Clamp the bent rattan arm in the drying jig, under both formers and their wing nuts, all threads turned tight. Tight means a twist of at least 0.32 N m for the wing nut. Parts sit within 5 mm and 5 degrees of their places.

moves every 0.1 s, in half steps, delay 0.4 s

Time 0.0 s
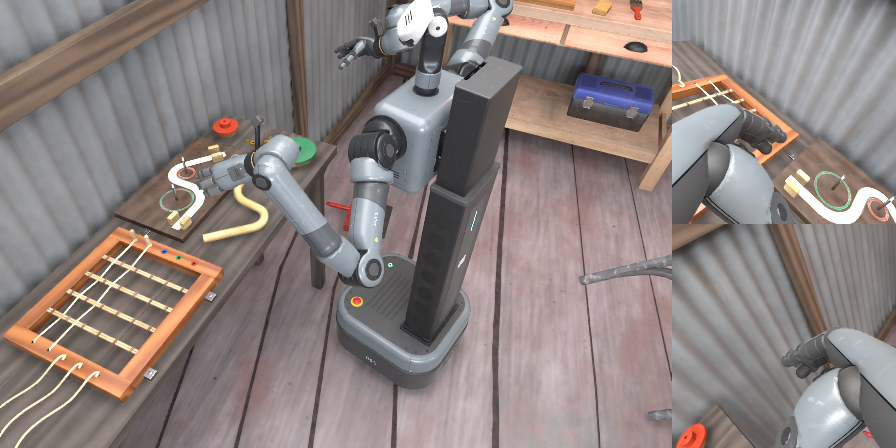C546 R510696624416554489495513599096t517487622i529606624m506607625r482607621e630663642 L436702489467563571585487550096t517513622i529394624m506393625r482393621e521739441

hold
B500500502
B500500506
B500500513
B500500520
B500500526
R499500498 L500500497 B500500532
B500500538
B500500543
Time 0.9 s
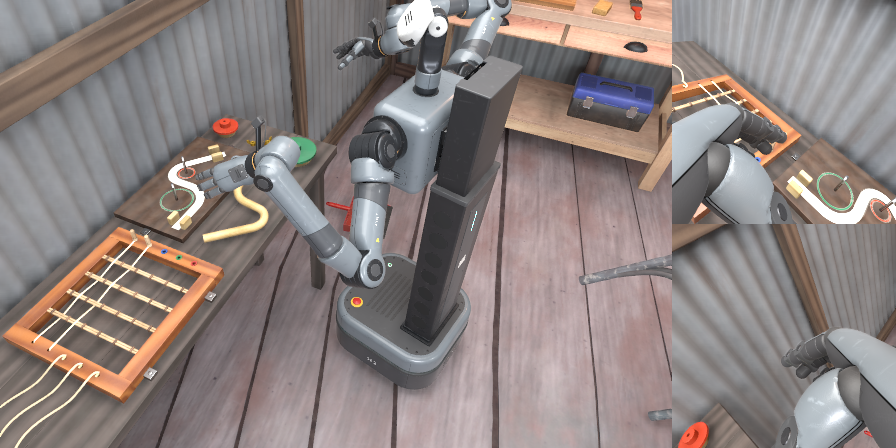C546 R509696623416554488494513599096t517487622i529606624m506607625r482607621e628663643 L436702488467563570585487551096t517513622i529394624m506393625r482393621e523739440

B500500548
B500500553
B500500558
R499500498 L502500499 B500500562
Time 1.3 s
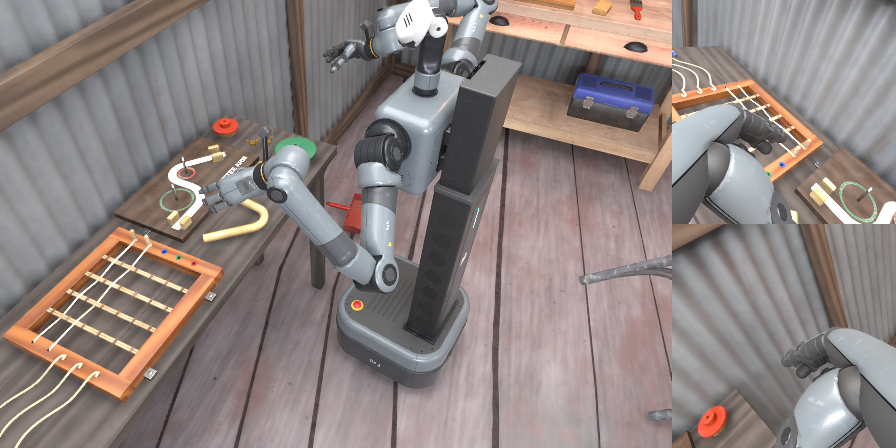C546 R500696616418554480484513598096t517487622i529606624m506607625r482607621e618663647 L441702474460563567579487559096t517513622i529394624m506393625r482393621e532739435

B500500566
B500500570
B500500574
B500500578
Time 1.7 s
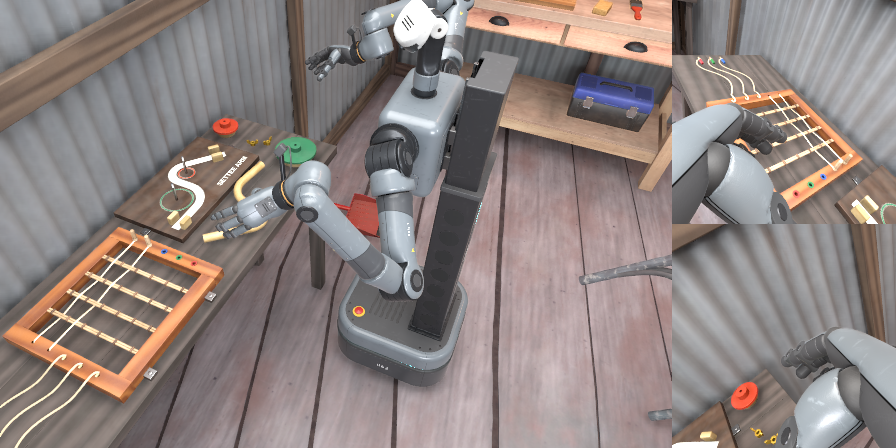C546 R488696604422554467469513594096t517487622i529606624m506607625r482607621e599663652 L452702454450563560569487571096t517513622i529394624m506393625r482393621e547739430

B500500580
L502500499 B500500582
B500500584
B500500586
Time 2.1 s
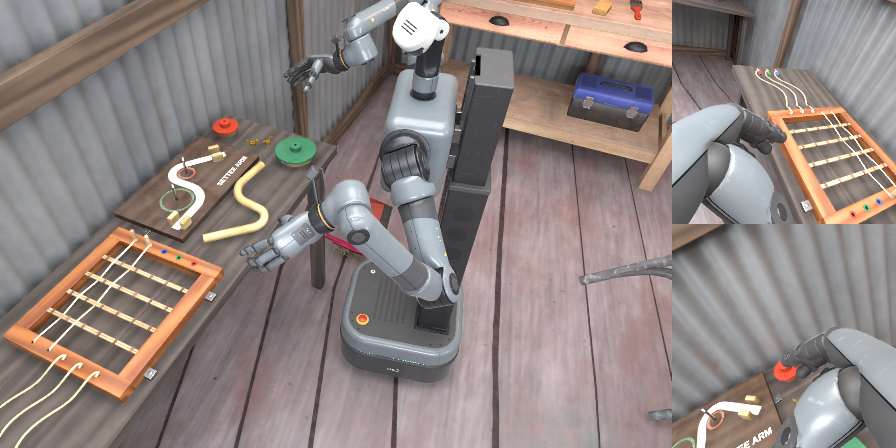C546 R475696584431554452450513586096t517487622i529606623m506607625r482607621e573662655 L471702430439563548553487584096t517513622i529394624m506393625r482393621e569739427

B500500587
B500500587
B500500586
B500500586
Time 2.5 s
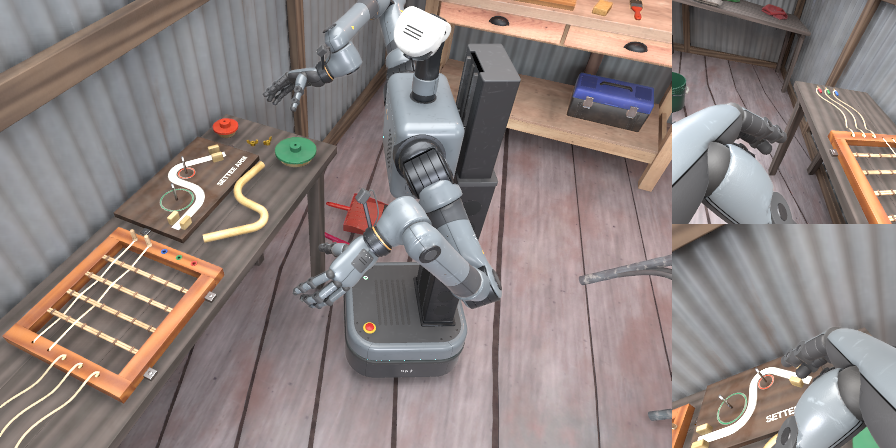C546 R465696558444554437431513571096t517487622i529606624m506607625r482607621e543662651 L499702408429563532531487594096t517513622i529394624m506393625r482393621e595739428

B500500585
B500500584
B500500581
B500500579
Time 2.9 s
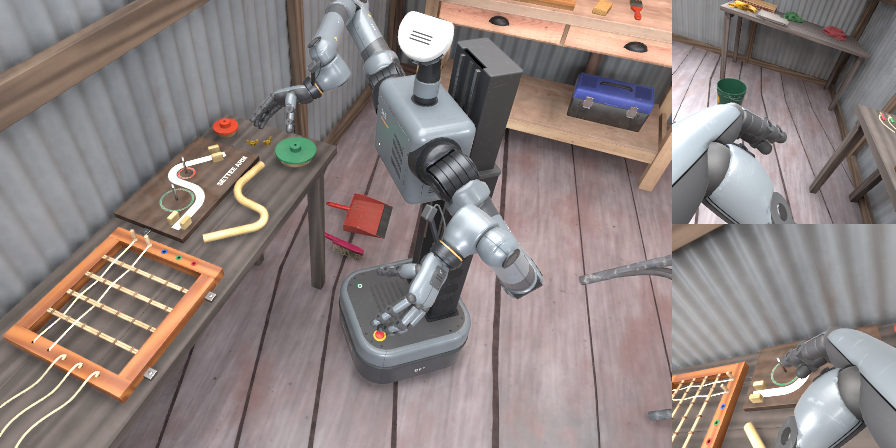C546 R462696529463554424415513551096t517487622i529606624m506607625r482607621e514662639 L533702392423563513506487599096t517513622i529394624m506393625r482393621e621739437

B500500576
B500500573
B500500569
B500500565
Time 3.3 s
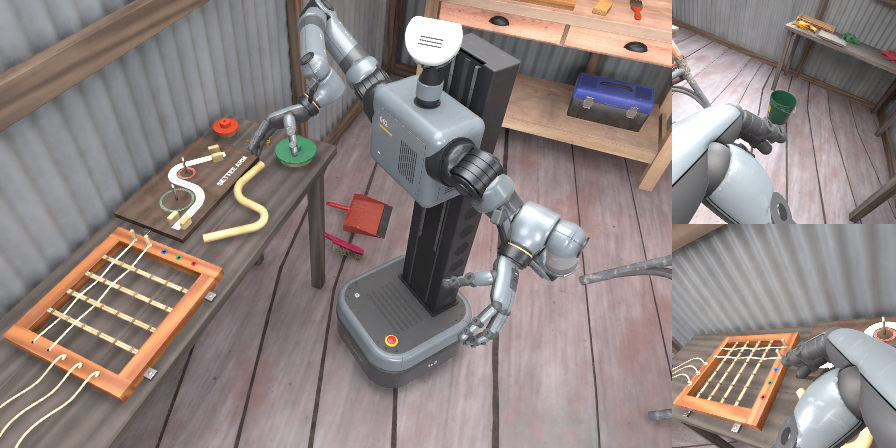C546 R466696501483554417405513528096t517487622i529606624m506607625r482607621e489662620 L569702386422563493481487597096t517513622i529394624m506393625r482393621e643739451

B500500561
B500500556
L497500500 B500500551
B500500545
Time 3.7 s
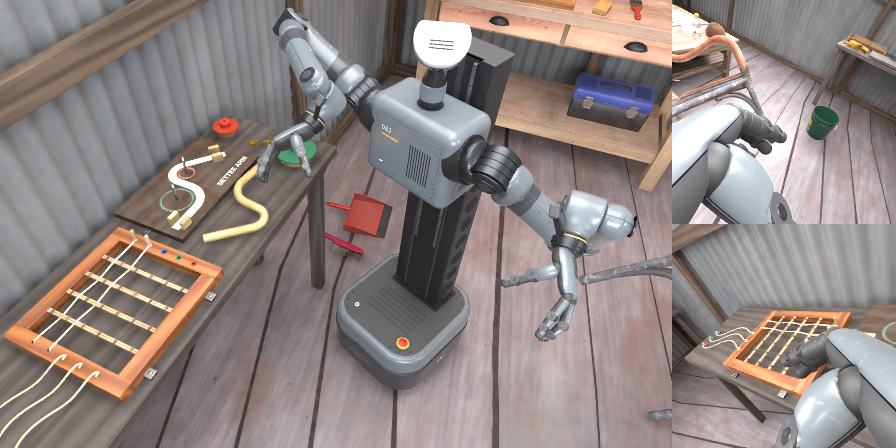C546 R475696478501554416401513507096t517487622i529606624m506607625r482607621e472662599 L601702389426563476460487591096t517513622i529394624m506393625r482393621e659739468

R498500501 B500500540
B500500534
B500500528
B500500522
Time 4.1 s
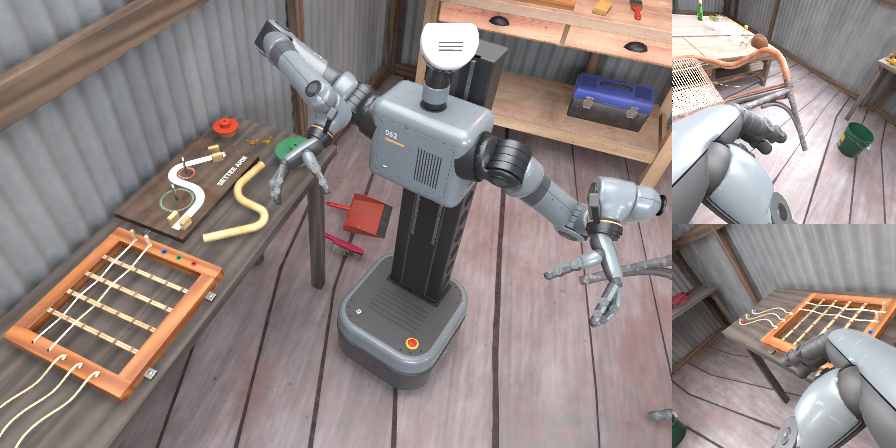C546 R486696462516554417401513490096t517487622i529606624m506607625r482607621e462662580 L625702395431563464445487583096t517513622i529394623m506393625r482393621e668739484

L499498498 B500500516
R498500501 B500500510
L497500500 B501500504
B507500501
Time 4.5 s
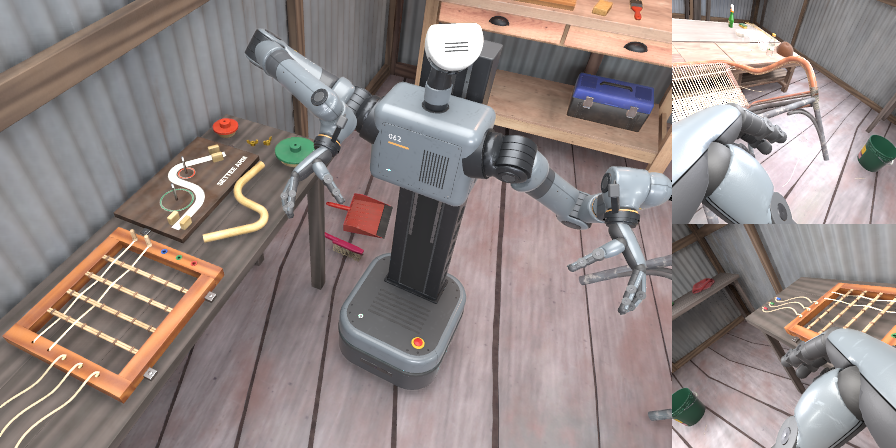C546 R494696453524554419403513479096t517487622i529606624m506607625r482607621e457663568 L639702401435563457437487576096t517513622i529394624m506393625r482393621e673739494

B519500499
B533500499
B545500499
B553500499
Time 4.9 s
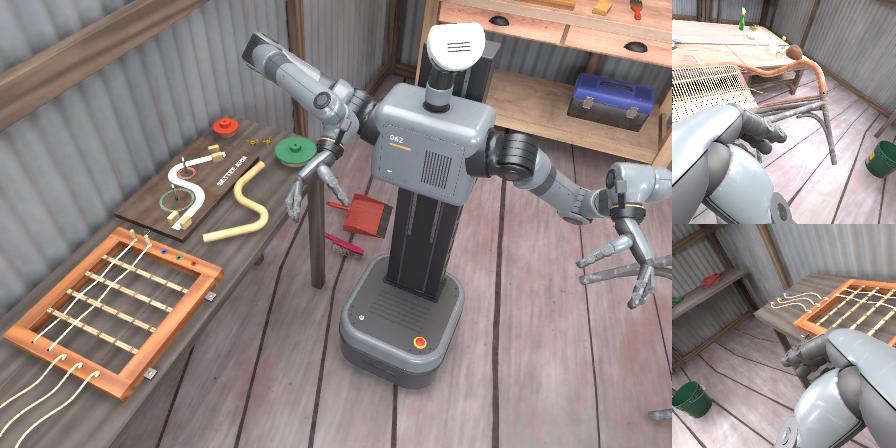C546 R497696450527554420404513476096t517487622i529606624m506607625r482607621e456663564 L644702403437563454434487574096t517513622i529394623m506393625r482393621e674739497

B559500499
B562500500
R500500500 B562500500
B558500500
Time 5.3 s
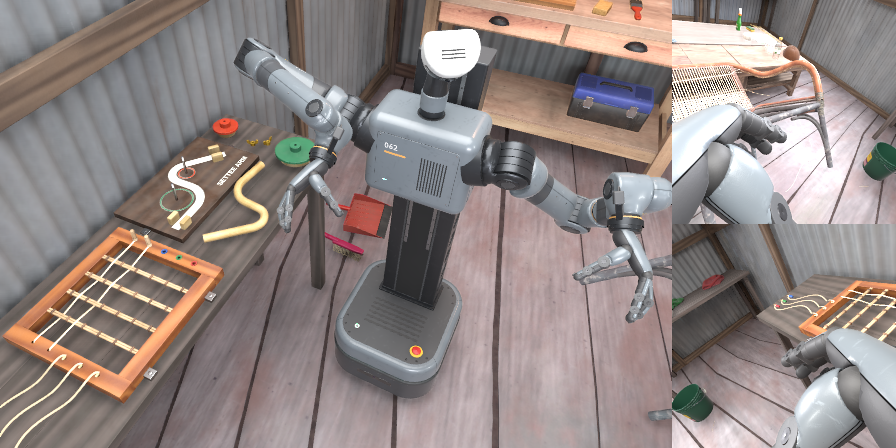C546 R491696439527554420404513476096t517487622i529606624m506607625r482607621e450663553 L638702392437563454434488574096t517513622i529394624m506393625r482393621e668739485

B551500500
B541500500
B529500500
B516500500
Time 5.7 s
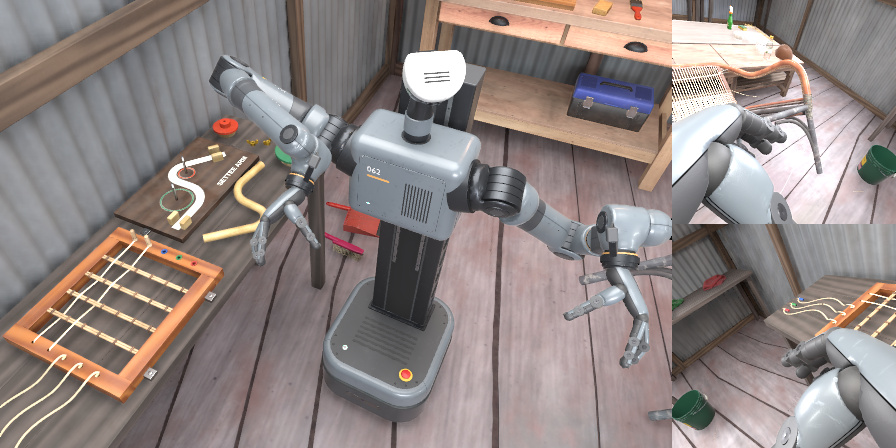C546 R480696418527554420404513476096t517487622i529606624m506607625r482607621e438663530 L627702371437563455434487574096t517513622i529394623m506393625r482393621e657739462

B505500498
B499500492
B499500484
B500500475
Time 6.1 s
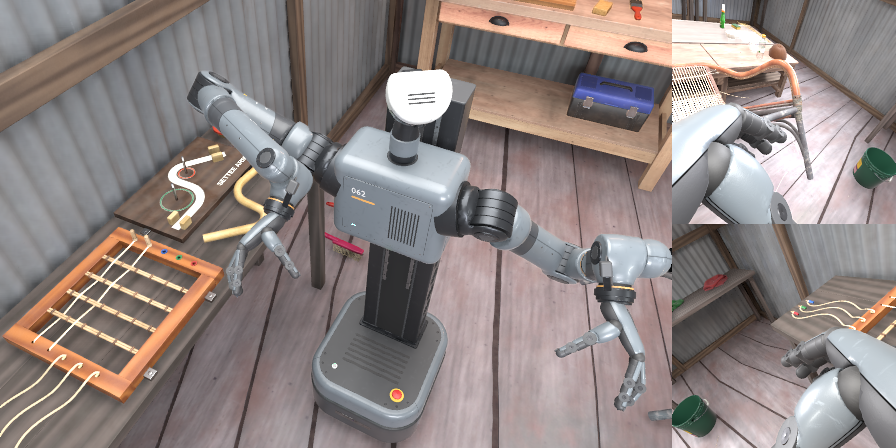C546 R470697398527554420404513476096t517487622i529606624m506607625r482607621e430663514 L617702351437563455434487574096t517513622i529394624m506393625r482393621e648739445

R496502498 B500500467
L498500497 B500500459
L498498501 B500500452
B500500446
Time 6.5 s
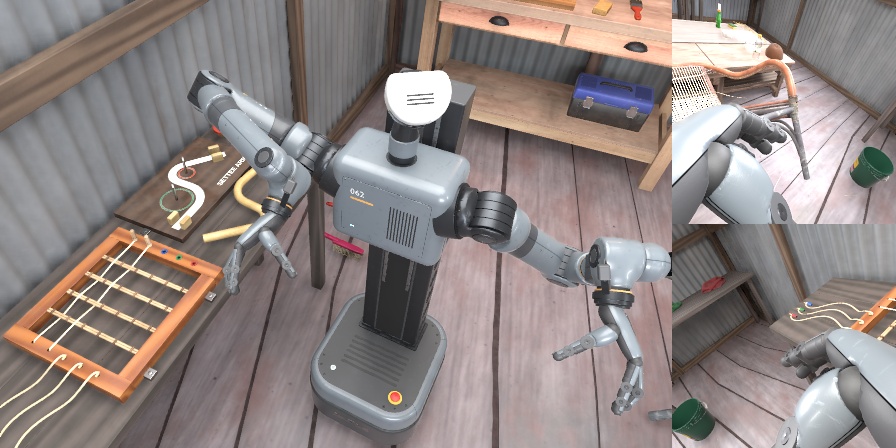C546 R469696400525554419403513478096t517487622i529606624m506607625r482607621e430663515 L614702350436563456436487576096t517513622i529394624m506393625r482393621e647739442

B500500440
B500500435
R498500501 L499500498 B500500430
B500500425
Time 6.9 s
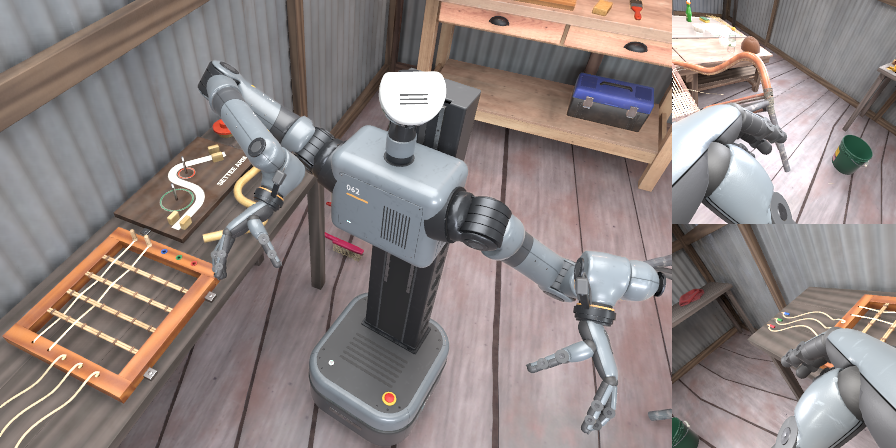C546 R459696410516554417401513490096t517487622i529606624m506607625r482607621e435663529 L598702343431563464445487583096t517513622i529394624m506393625r482393621e642738431

L498500501 B500500422
B500500419
B500500417
B500500415
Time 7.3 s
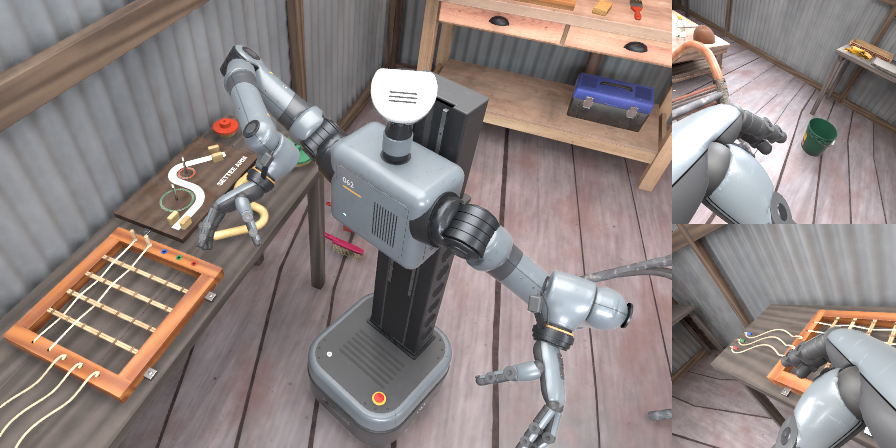C546 R448696428500554416401513509096t517487622i529606624m506607625r482607621e447663550 L571702335425563478462487592096t517513622i529394623m506393625r482393621e631738414

B500500416
B500500416
B500500418
B500500420
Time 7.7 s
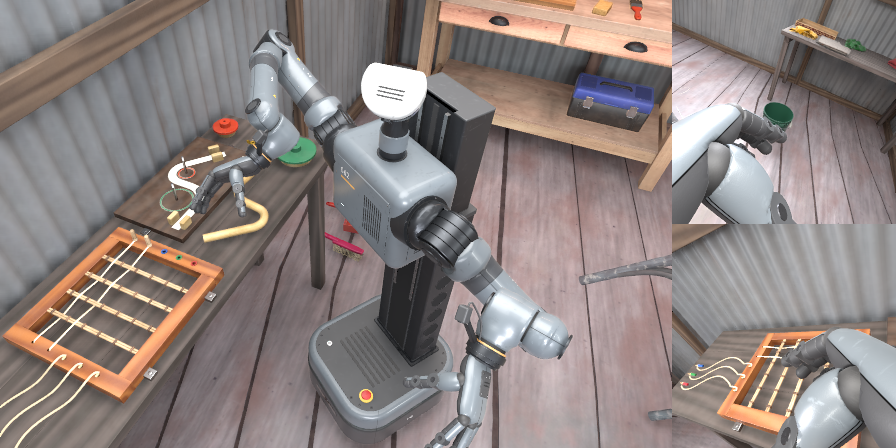C546 R438696454480554418406513532096t517487622i529606624m506607625r482607621e466664572 L536702334422563496485487598096t517513622i529394623m506393625r482393621e613738396

B500500423
B500500428
B500500433
B500500438
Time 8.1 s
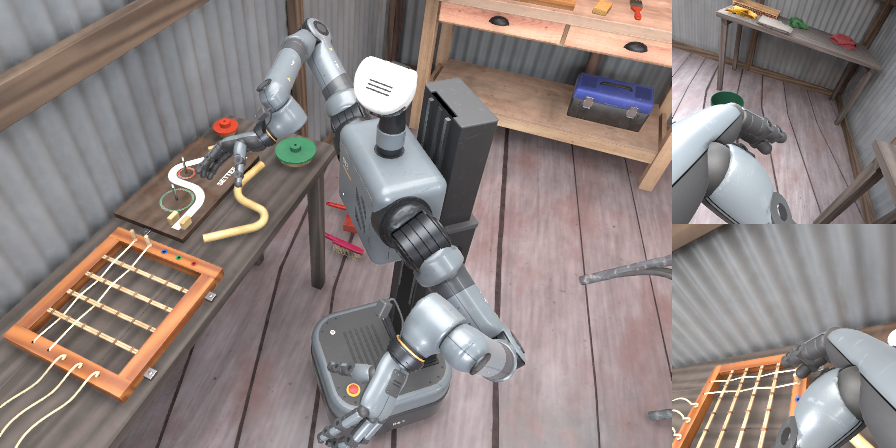C546 R435696482460554426417513554096t517487622i529606624m506607625r482607621e492664589 L500702342424563515510487599096t517513622i529394623m506393625r482393621e590738382

L502500499 B500500444
B500500451
B500500458
B500500465
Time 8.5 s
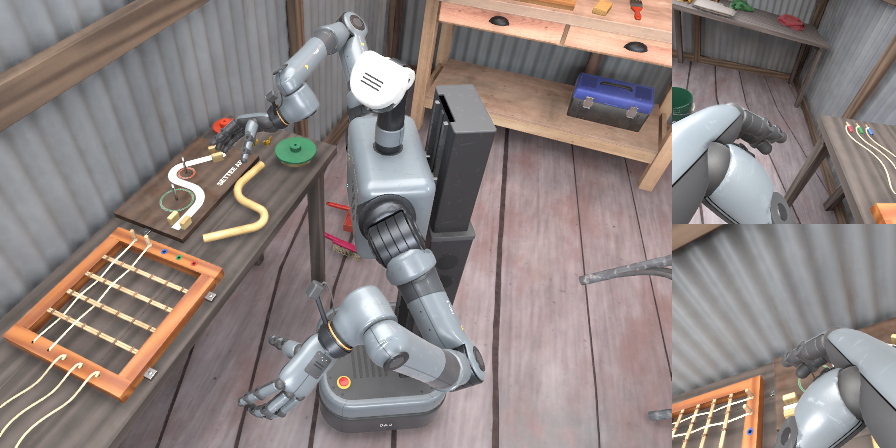C546 R438696506445554436431513571096t517487622i529606623m506607625r482607621e517664599 L471702356429563532531487594096t517513622i529394623m506393625r482393621e568738376

R499500498 L502500499 B500500473
B500500481
B500500489
R500498497 L502500499
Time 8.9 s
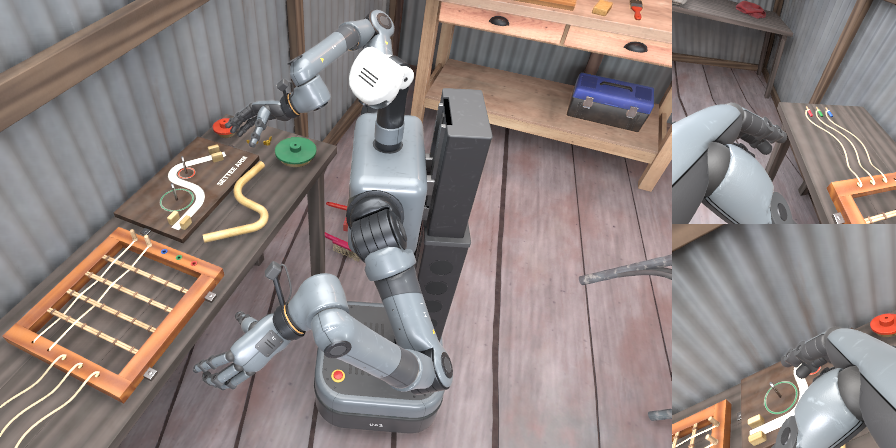C546 R444696523436554446443513581096t517487622i529606624m506607625r482607621e536664602 L453702369435563542545487588096t517513622i529394623m506393625r482393621e552738374

hold
hold
hold
hold
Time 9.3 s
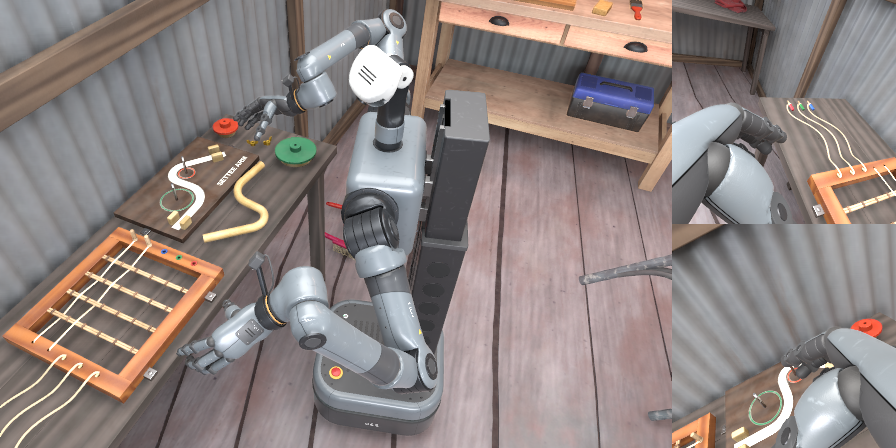C546 R447696529432554450448513584096t517487622i529606623m506607625r482607621e543663603 L447702375437563546550487585096t517513622i529394623m506393625r482393621e545738374

hold
Rr500495501
Rr502473499
Rr505441478
Rr504440453
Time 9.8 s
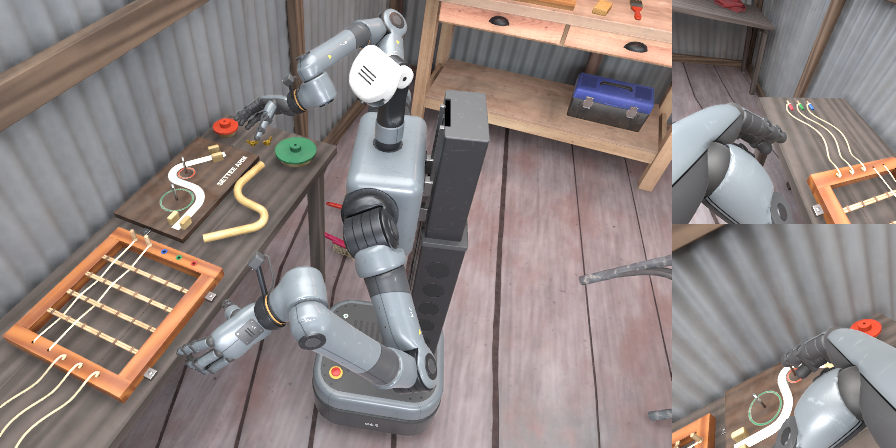C546 R447696529432554450448513584096t517487622i529606624m506607625r482607621e543663603 L447702375437563546550487585096t517513622i529394623m506393625r482393621e545739374

Rr502462448
hold
hold
Rr500500496
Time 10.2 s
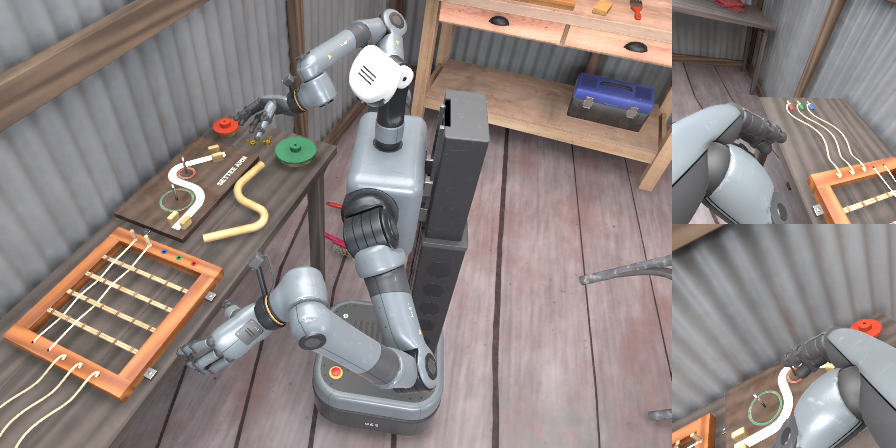C546 R447696529432554450448513584096t517487622i529606624m506607625r486563613e543663603 L447702375437563546550487585096t517513622i529394623m506393625r482393621e545739374

hold
R502502499497500500500
R505506496492500496500
R508510491487500492500
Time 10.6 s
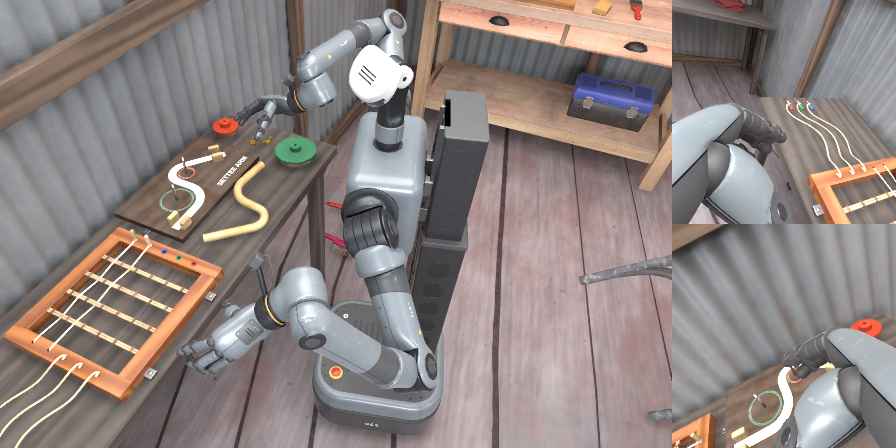C546 R447696529432554450448513584096t517487622i529606624m506607625r487540568e543663603 L447702375437563546550487585096t517513622i529394623m506393625r482393621e545739374

R512512486482498489500
R516514481474498485500
R519512476465498484500
R522510469458498481500
R524506465453498477500
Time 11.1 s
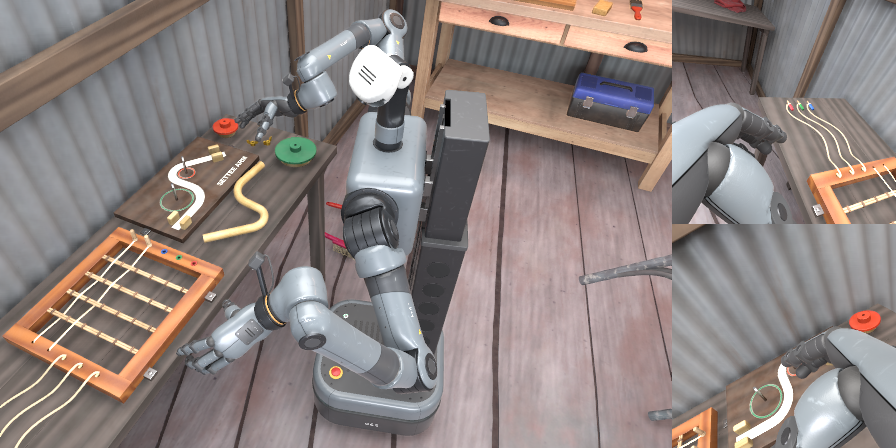C546 R447697528433553448448517584096t517487622i529606623m506607625r487540567e544664603 L447702375437563546550487585096t517513622i529394624m506393625r482393621e545739374

R526498461445500473500
R525488456437502472500e511532512
R524476455430504473500e510538513
R521460457424504472500e511542512
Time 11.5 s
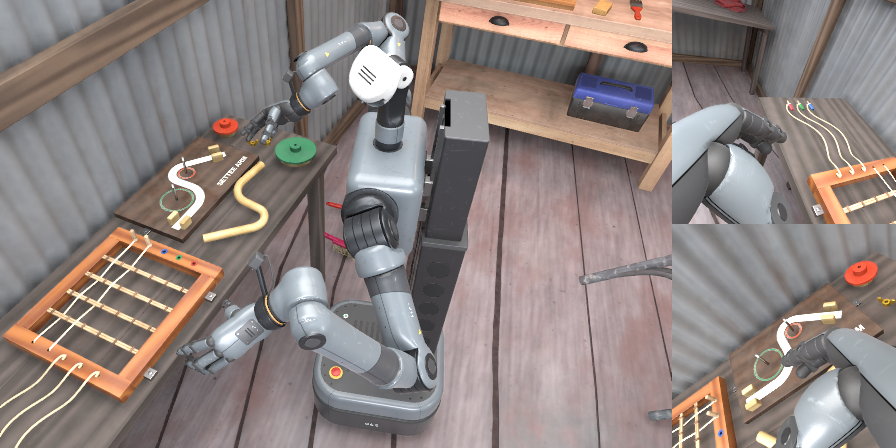C546 R452700522440545434451545575096t517487622i529606623m506607625r487540567e546667604 L447702375437563546550487585096t517513622i529394623m506393625r482393621e545739374

R515446464419506468500e513540510
R507432472412508466500e510546510
R496422485405512463500e507552510
R484414502401516461500
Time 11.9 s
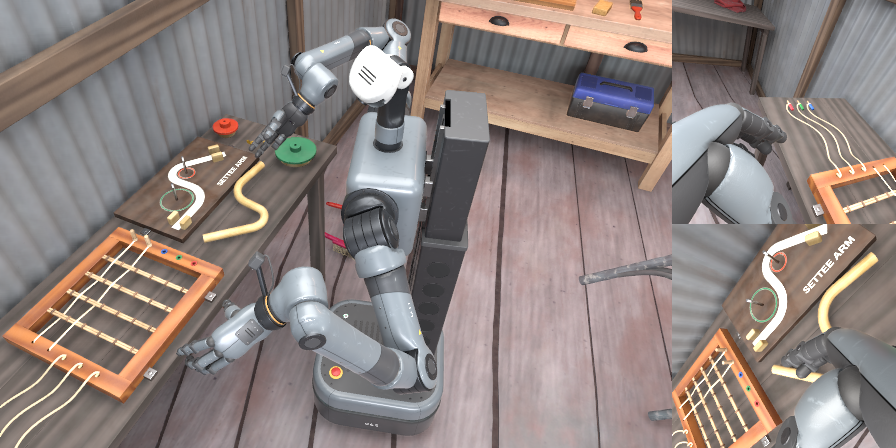C546 R457697512446521419464581545096t517487622i529606623m506607625r487540567e548672606 L447702375437563546550487585096t517513622i529394623m506393625r482393621e545739374

R471414522399518458500
R458420544397518452500
R447436562396520448500
R435458576395522443500
